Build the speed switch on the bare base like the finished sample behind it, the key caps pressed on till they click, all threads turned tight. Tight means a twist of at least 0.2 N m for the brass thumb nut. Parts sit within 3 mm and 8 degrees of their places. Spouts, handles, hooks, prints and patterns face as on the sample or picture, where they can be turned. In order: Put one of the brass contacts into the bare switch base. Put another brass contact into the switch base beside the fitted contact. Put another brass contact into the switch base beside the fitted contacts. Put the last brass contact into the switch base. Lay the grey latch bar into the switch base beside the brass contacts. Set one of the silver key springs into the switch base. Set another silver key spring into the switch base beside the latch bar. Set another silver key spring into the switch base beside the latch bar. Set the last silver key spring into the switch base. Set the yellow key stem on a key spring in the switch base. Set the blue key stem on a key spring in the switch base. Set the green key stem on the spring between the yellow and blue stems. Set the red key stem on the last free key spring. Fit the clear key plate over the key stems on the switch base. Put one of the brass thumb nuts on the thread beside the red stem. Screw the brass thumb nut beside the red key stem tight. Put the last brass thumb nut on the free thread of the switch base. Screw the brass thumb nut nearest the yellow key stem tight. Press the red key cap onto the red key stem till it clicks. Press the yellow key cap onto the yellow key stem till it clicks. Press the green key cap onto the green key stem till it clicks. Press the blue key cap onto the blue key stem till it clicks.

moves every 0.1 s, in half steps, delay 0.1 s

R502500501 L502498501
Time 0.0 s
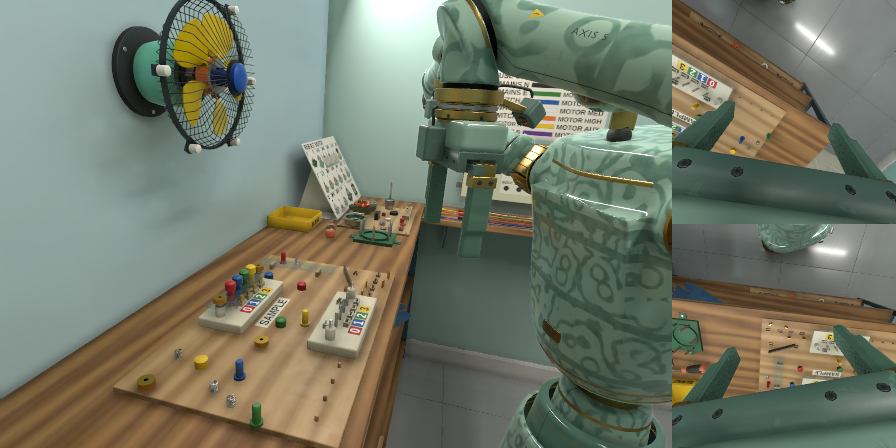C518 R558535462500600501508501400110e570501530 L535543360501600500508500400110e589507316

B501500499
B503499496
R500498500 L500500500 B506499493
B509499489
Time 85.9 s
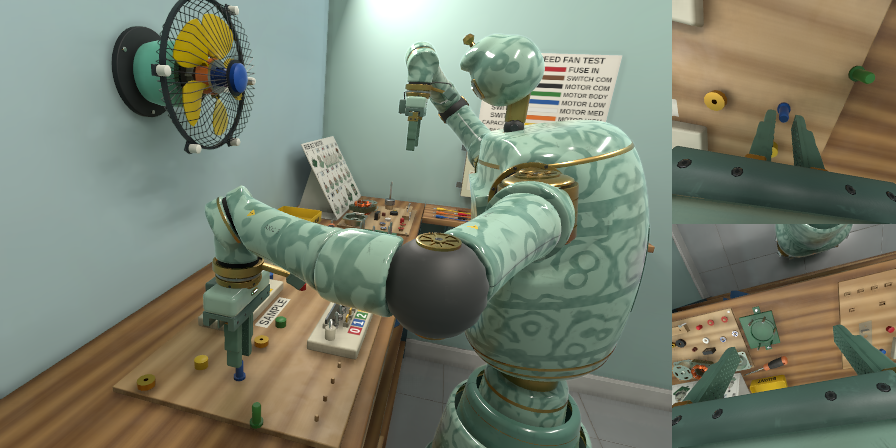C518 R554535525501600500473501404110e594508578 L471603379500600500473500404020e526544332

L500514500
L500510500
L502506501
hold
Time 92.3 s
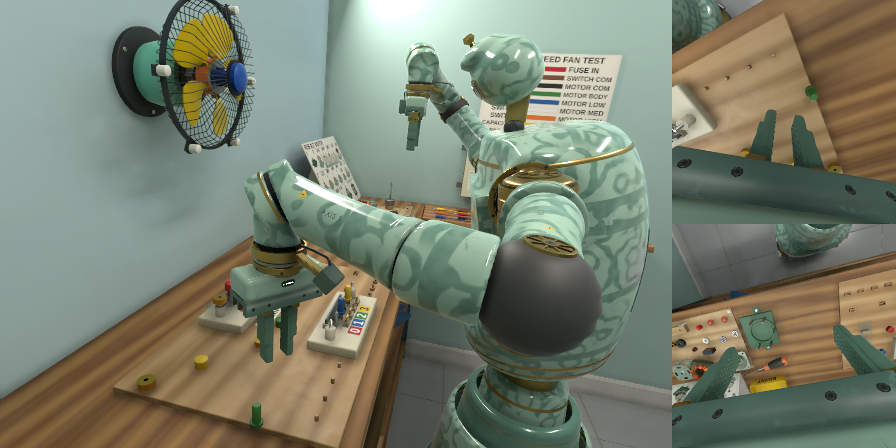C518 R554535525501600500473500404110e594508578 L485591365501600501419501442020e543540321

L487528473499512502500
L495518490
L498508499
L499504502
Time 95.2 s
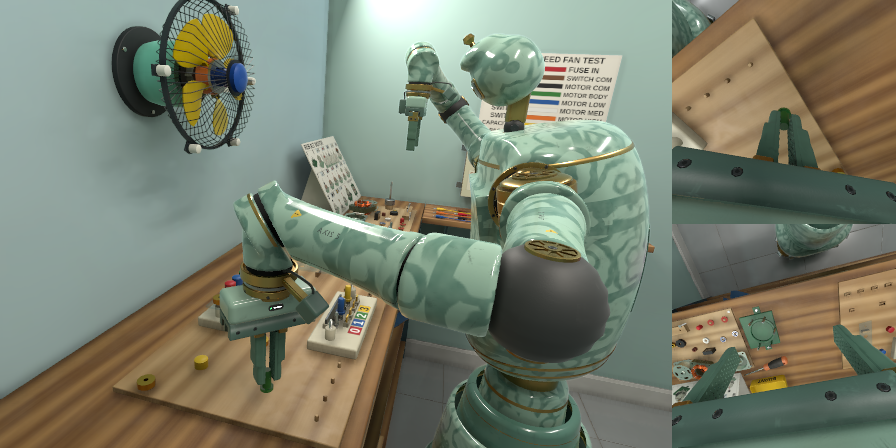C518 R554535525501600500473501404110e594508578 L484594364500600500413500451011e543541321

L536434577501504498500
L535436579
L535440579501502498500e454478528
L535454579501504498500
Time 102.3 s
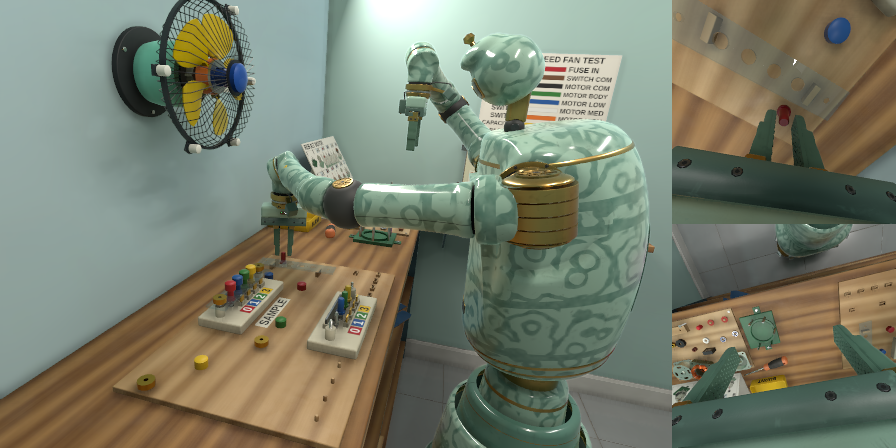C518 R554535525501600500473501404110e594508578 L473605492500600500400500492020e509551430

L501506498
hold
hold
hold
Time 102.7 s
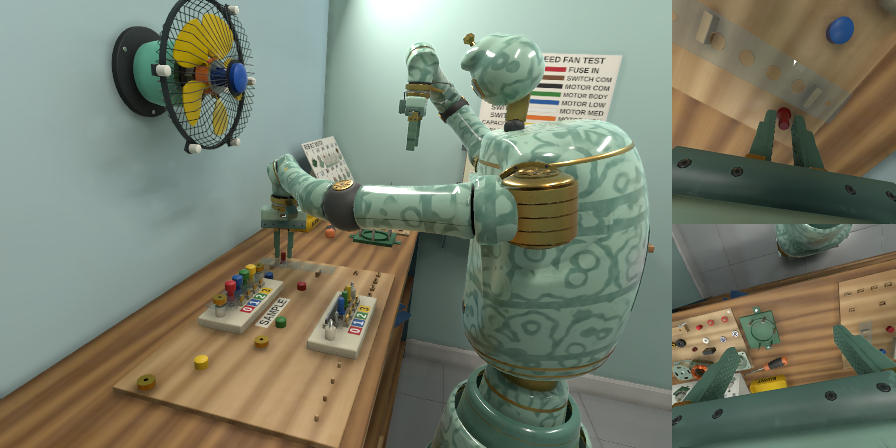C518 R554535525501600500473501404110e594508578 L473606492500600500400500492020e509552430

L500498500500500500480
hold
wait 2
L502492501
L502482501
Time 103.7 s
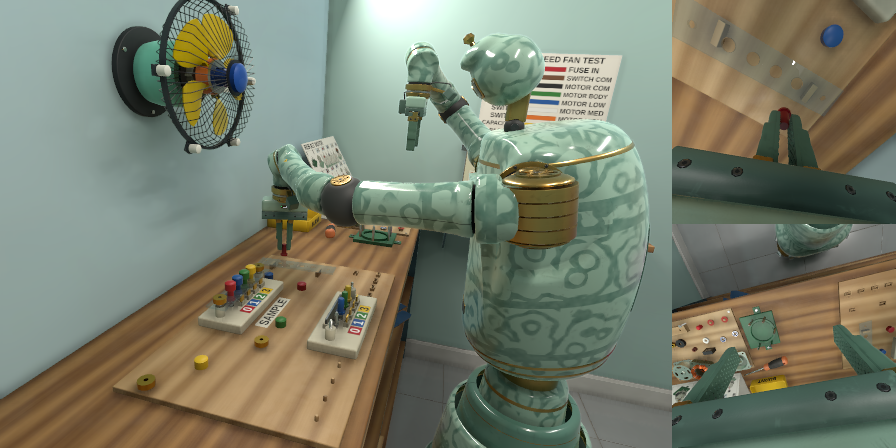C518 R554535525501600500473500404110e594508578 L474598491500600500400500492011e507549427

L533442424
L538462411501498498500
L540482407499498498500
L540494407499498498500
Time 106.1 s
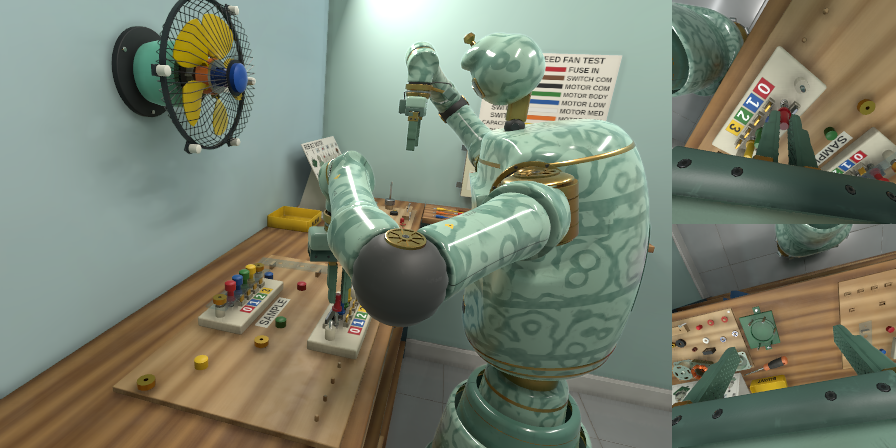C518 R554535525501600500473501404110e594508578 L507592410500600500401500484011e519546339

hold
L502502501
L502506501
L500508500
L500510500
L502510501
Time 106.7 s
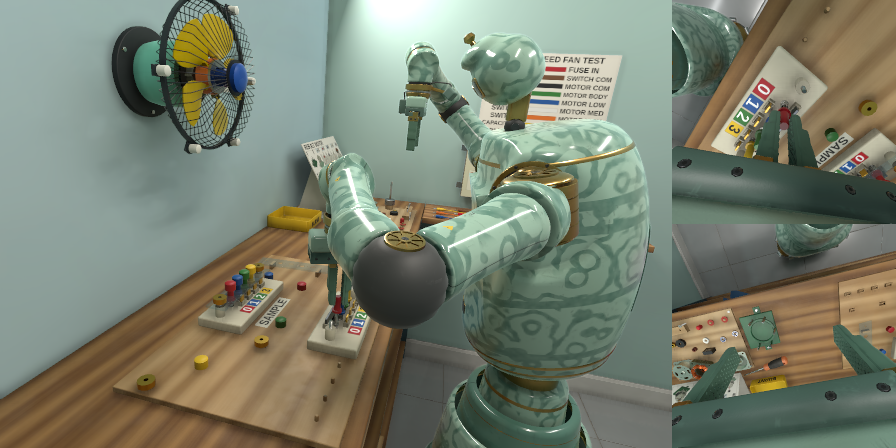C518 R554535525501600500473501404110e594508578 L507593410500600500401500484011e519547339

L502510499
L501510498
L500510500
L500510500
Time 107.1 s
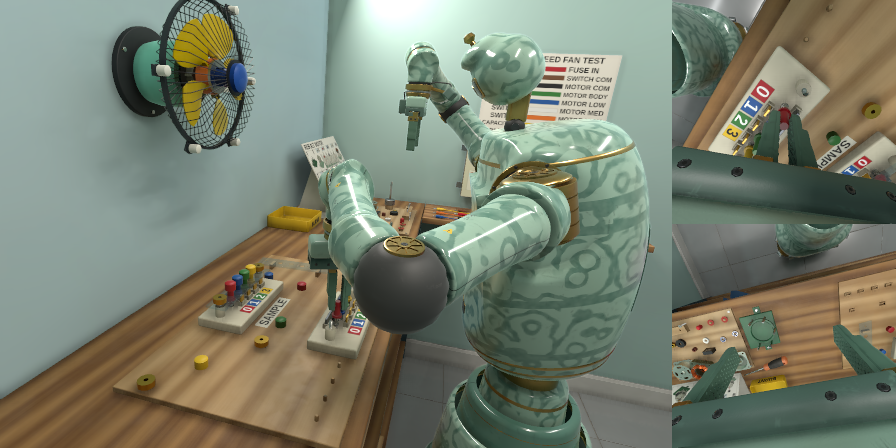C518 R554535525501600500473501404110e594508578 L507595410500600500401500484011e519548339

L502508501
hold
hold
hold
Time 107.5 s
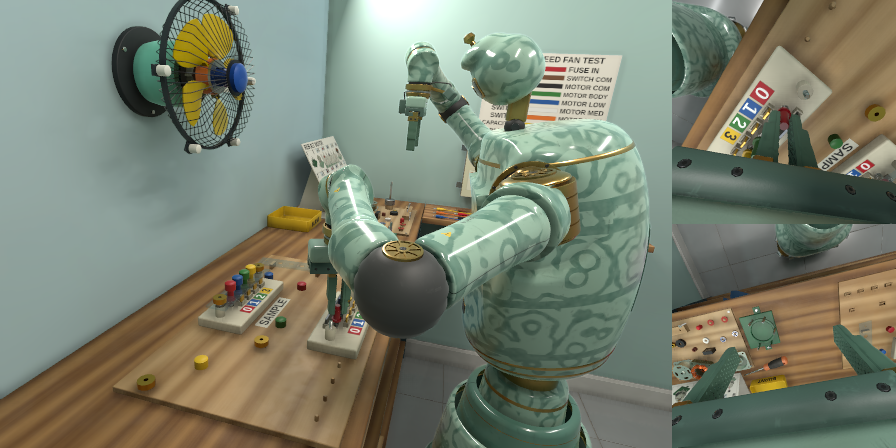C518 R554535525501600500473501404110e594508578 L507597410500600500401500484011e519549339

L500498500500500500510
L500498500500500500509
hold
hold
L501492498
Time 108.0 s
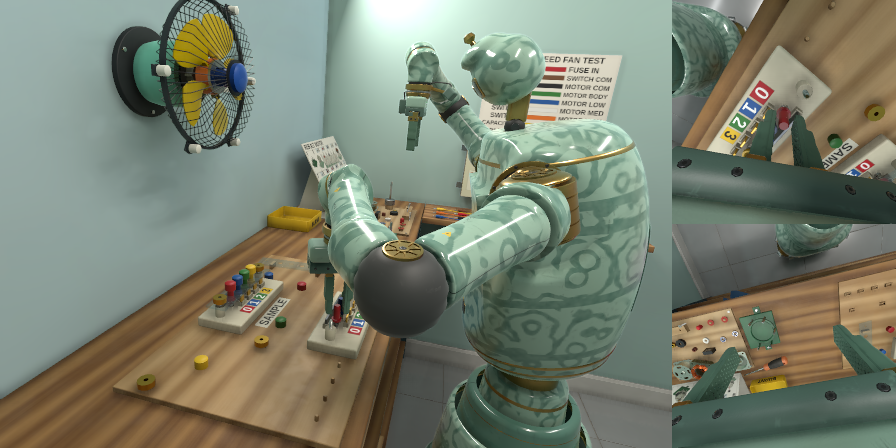C518 R554535525501600500473501404110e594508578 L507597410500600500401500484020e519549339

L502480499
L500466506500498500500
L494454519500492500500
L486458540500480500530
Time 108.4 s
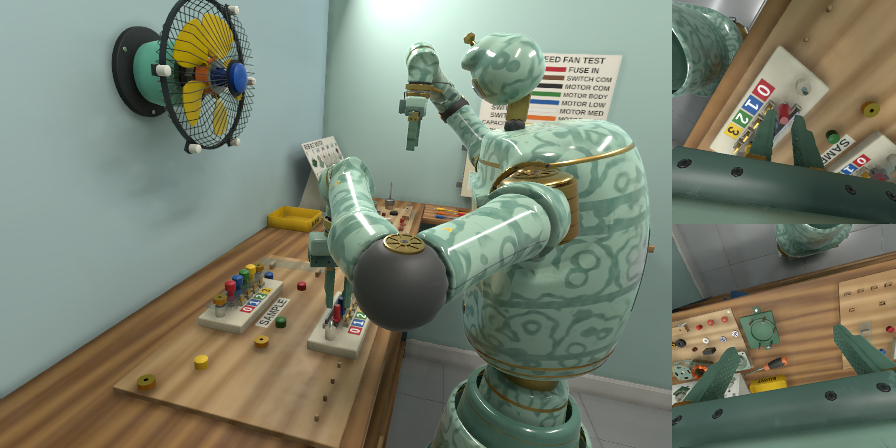C518 R554535525501600500473501404110e594508578 L507593411500600500401500483020e518547340

L479476565500468500500
L473490584500458500500
L468496595500454500500
L467498599502452501500e455492597
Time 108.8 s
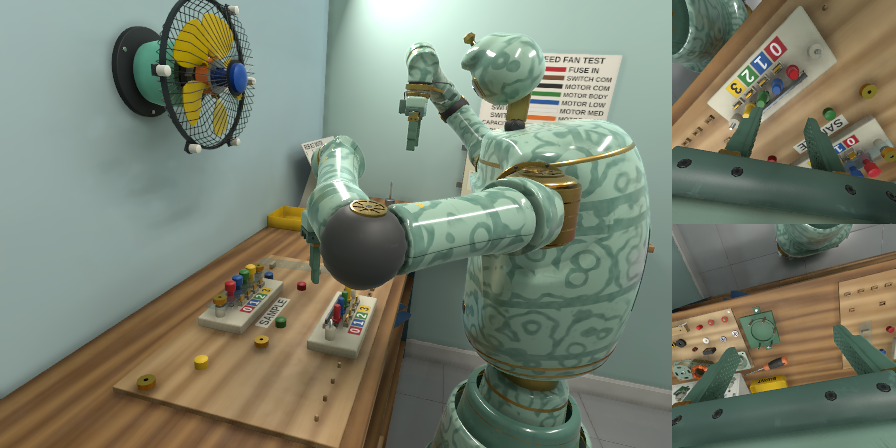C518 R554535525501600501473501404110e594508578 L503587424500600500408500461050e509541353

L469498599502450501500e463494598
L467502599502450501500
L467506599502452501500
L467514599502452501500
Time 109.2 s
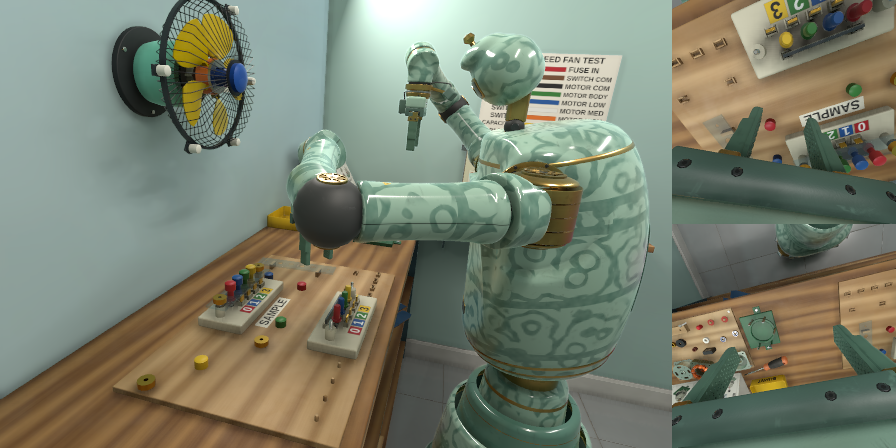C518 R554535525501600501473501404110e594508578 L495587446500600499429500430050e500539374

L467526599502450501500
L468536597504452501500
L469538591503454503500
L476532576501462502500
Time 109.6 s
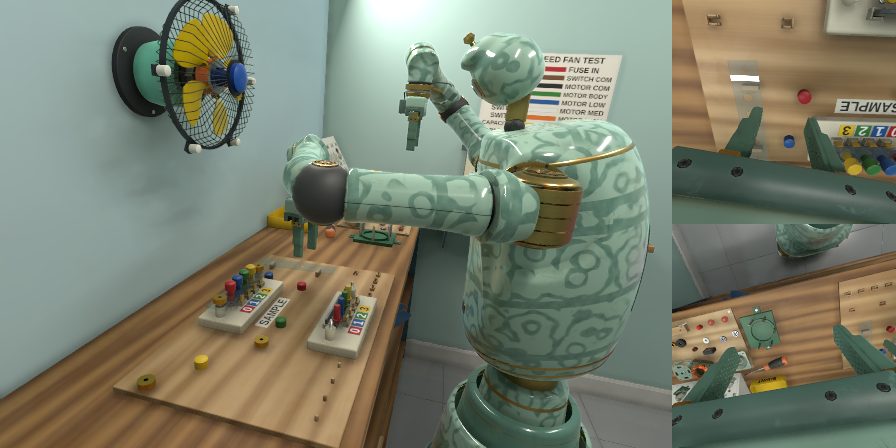C518 R554535525501600501473501404110e594508578 L488592467501600499459500409050e498539396

L485524552502474501500
L490514528502486501500
L495508509
L499504502
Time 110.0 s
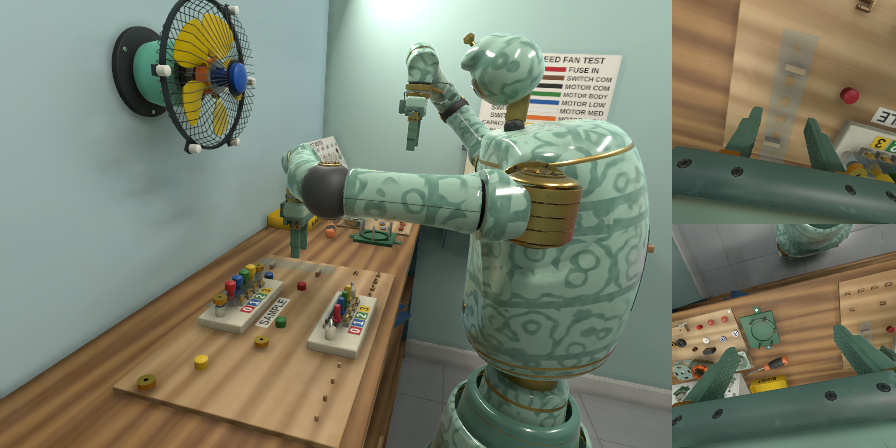C518 R554535525501600500473501404110e594508578 L484598480501600499479499402050e500541410

hold
hold
L499514498
L497528497
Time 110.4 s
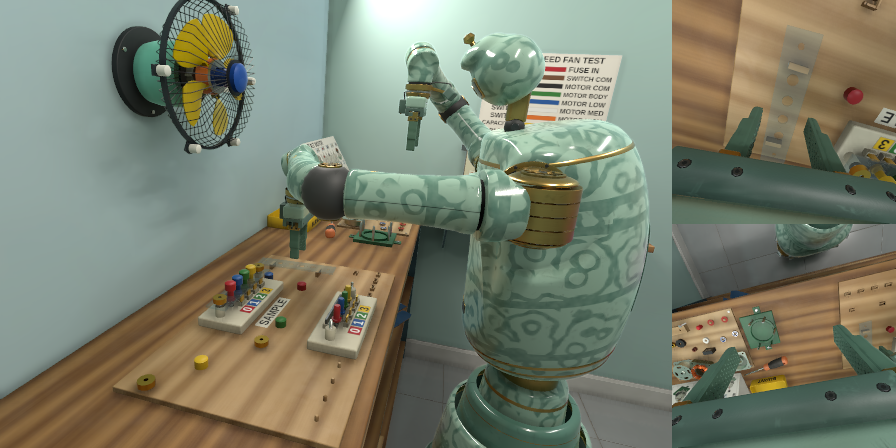C518 R554535525501600500473501404110e594508578 L483598480500600500480500402050e500541410

L499530498
L501526498
L501520498
L500516500
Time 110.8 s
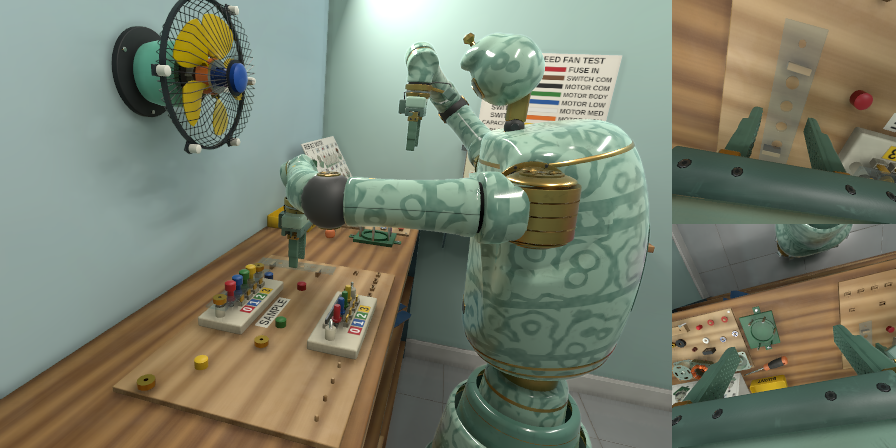C518 R554535525501600500473501404110e594508578 L483605480500600500479500402050e501545409

L502512501
L502506501500498500460
L500502500500498500460
L501500498500500500461
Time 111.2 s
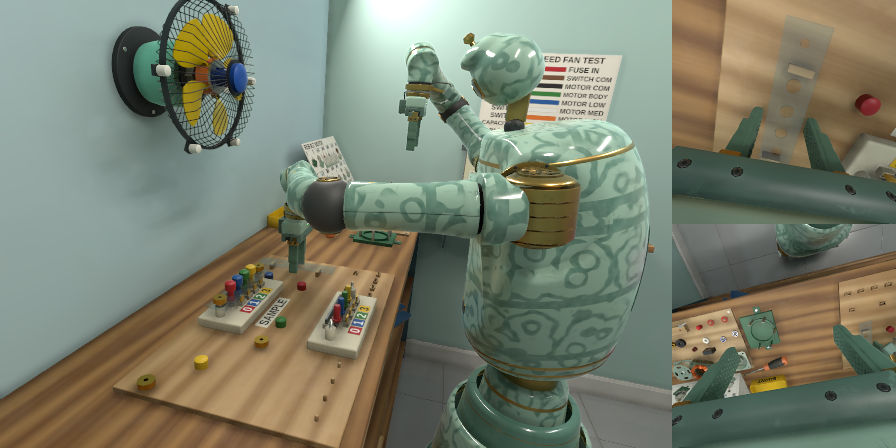C518 R554535525501600500473501404110e594508578 L483608480501600500480500402039e501547410

hold
L500498500
L500486500
L502468499502502501500e497488495
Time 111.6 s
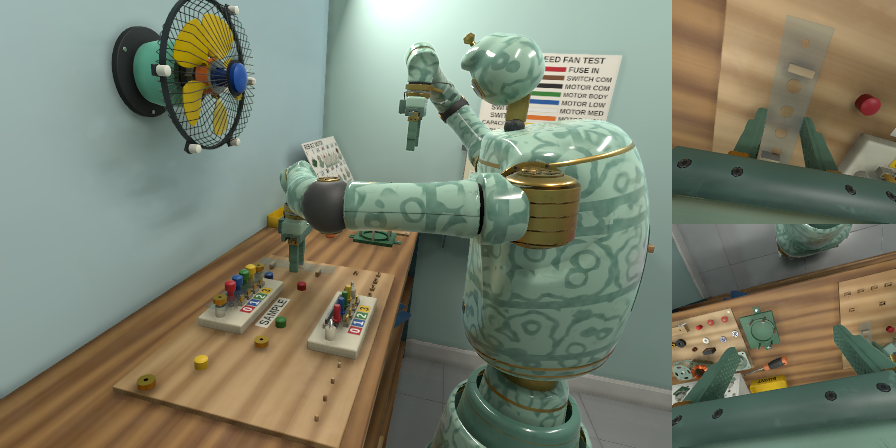C518 R554535525501600500473501404110e594508578 L483607480501600500480500402039e501547410

L507444490502508501500e494474486
L512428479500516500500e493462475
L518434461498530499500
L526452445498542499500
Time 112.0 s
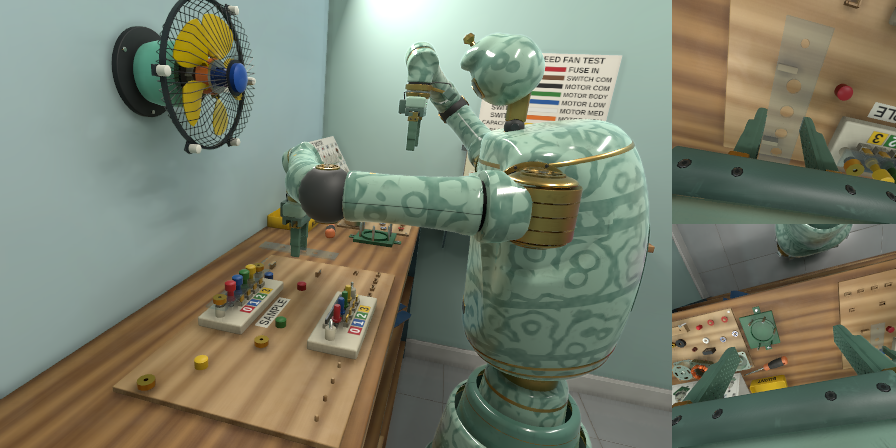C518 R554535525501600500473500404110e594508578 L485595476500600501471500404039e500542406

L529474436500550500500
L530490432500552500500
L532498432498554499500
L532500432498554499500
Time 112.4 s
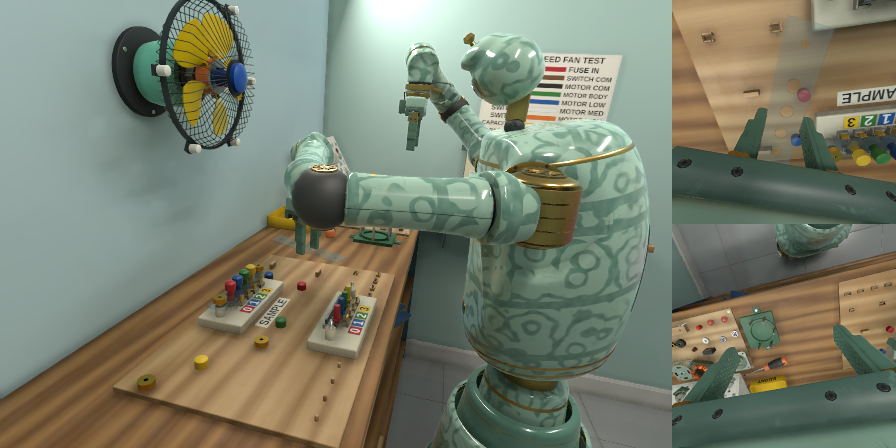C518 R554535525501600500473500404110e594508578 L491590462499600501437500422039e498540392

L532502432498554499500
L533500430498554499500e510520436
L533500430498554499500e512522437
L530500432498554499500
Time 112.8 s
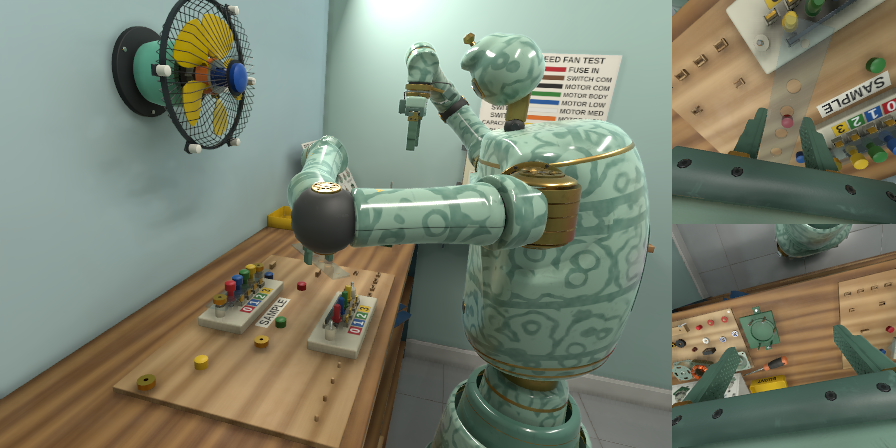C518 R554535525501600500473500404110e594508578 L498590448499600501411500454039e500543377

L532502432498554499500
L532500432498554499500
L533500430498554499500
L532502432498552499500
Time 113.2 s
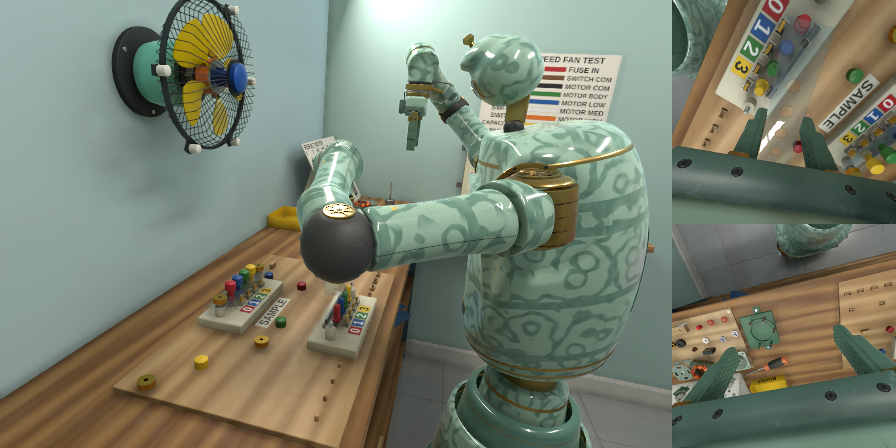C518 R554534525501600500473500404110e594508578 L504590433500600501400500493039e504547363

L528506441498546499500
L522510454498538499500
L514510473498522499500
L506510487498510499500
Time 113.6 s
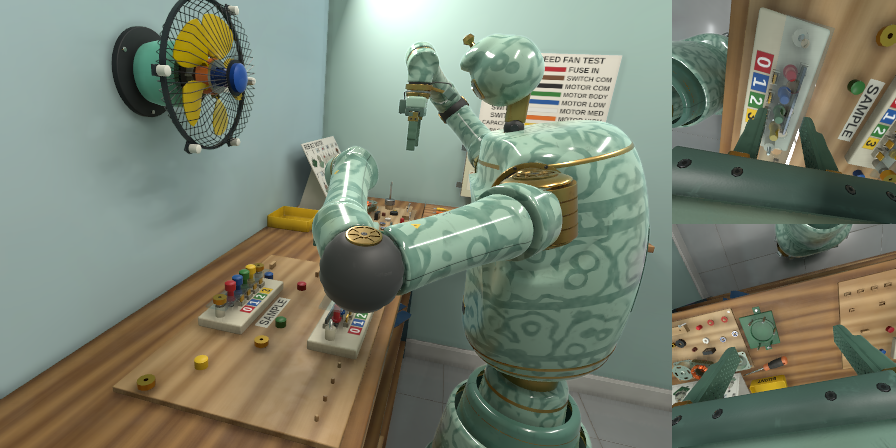C518 R554535525501600500473500404110e594508578 L510592421500600500403500525039e510549351

L501508496e505514497
L502506499
hold
hold
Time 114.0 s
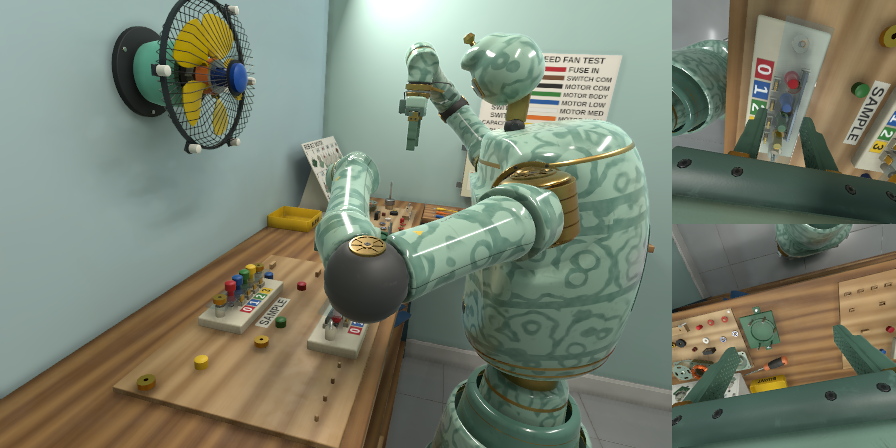C518 R554535525501600500473501404110e594508578 L510593420500600500404500527039e512552349

L500498500
L500498500
hold
L500502500
L498504499
L500506500
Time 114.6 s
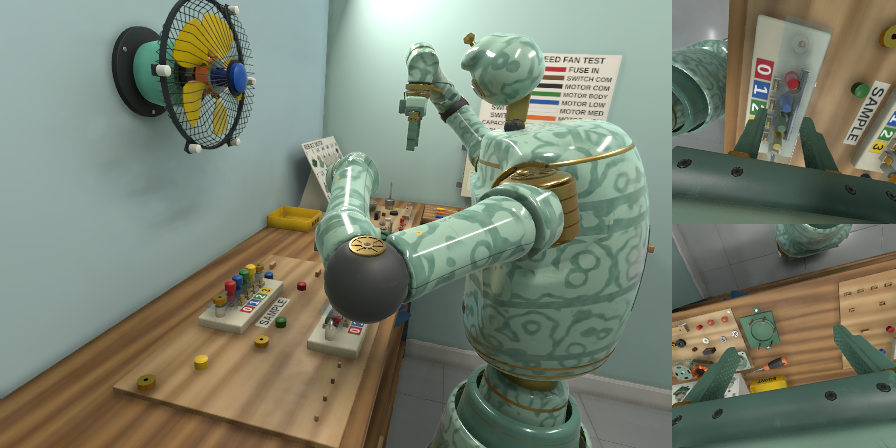C518 R554535525501600500473501404110e594508578 L510593420500600500404500527039e512552349

L502510501500498500500
L502510501
L500510500
L500510500
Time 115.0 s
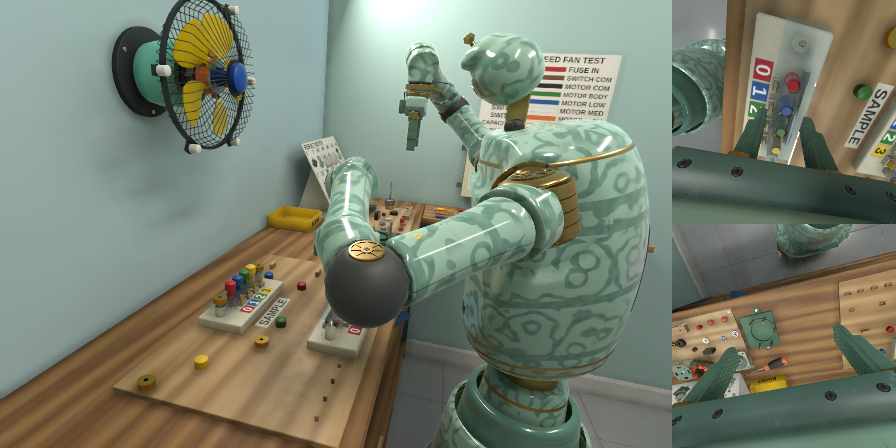C518 R554535525501600500473501404110e594508578 L510596420500600500404500526039e512553349

L501510498
L502510499
L502510501
L500510500
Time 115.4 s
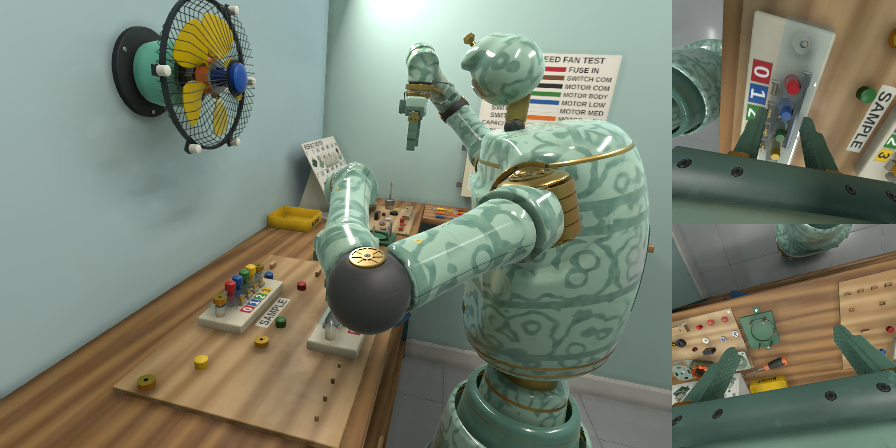C518 R554535525501600500473501404110e594508578 L510598420500600500404500526039e513555349

L500510500
L500510500
L500506500
hold
